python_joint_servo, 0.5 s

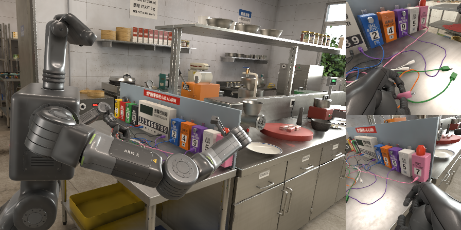R joints 73 16 -53 56 100 -72 -3, 575 14 133, -48 47 -74, 71 71 -1, 10, tips 18 29 106, 17 65 108, 7 43 74, -10 40 66, -21 40 59. L joints -15 43 49 103 88 -90 -6, 310 473 54, -6 -54 -84, -100 2 5, 0, tips 17 -35 106, 21 -56 108, 7 -43 66, -10 -40 59, -21 -39 54. Torso joints 248. Base. Camera 99 -905 526, 33 92 -21, 94 -32 6
right.servo_j([1.277, 0.275, -0.930, 0.985, 1.747, -1.253, -0.049])
right.gripper.move(0.010)
right.move_thumb(0.018, 0.029, 0.106)
right.move_index(0.017, 0.065, 0.108)
right.move_middle(0.007, 0.043, 0.074)
right.move_ring(-0.010, 0.040, 0.066)
right.move_little(-0.021, 0.040, 0.059)
left.servo_j([-0.267, 0.753, 0.857, 1.794, 1.527, -1.571, -0.098])
left.gripper.move(0.000)
left.move_thumb(0.017, -0.035, 0.106)
left.move_index(0.021, -0.056, 0.108)
left.move_middle(0.007, -0.043, 0.066)
left.move_ring(-0.010, -0.040, 0.059)
left.move_little(-0.021, -0.039, 0.054)
torso.move(0.248)
base.move(0.000, 0.000, 0.000)

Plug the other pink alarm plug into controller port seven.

right.move_thumb(0.017, 0.029, 0.107)
left.servo_j([-0.205, 0.773, 0.809, 1.782, 1.241, -1.413, 0.435])
left.move_thumb(0.019, -0.046, 0.101)
left.move_index(0.020, -0.046, 0.102)
left.move_middle(0.007, -0.044, 0.063)
left.move_ring(-0.010, -0.042, 0.056)
left.move_little(-0.022, -0.041, 0.051)
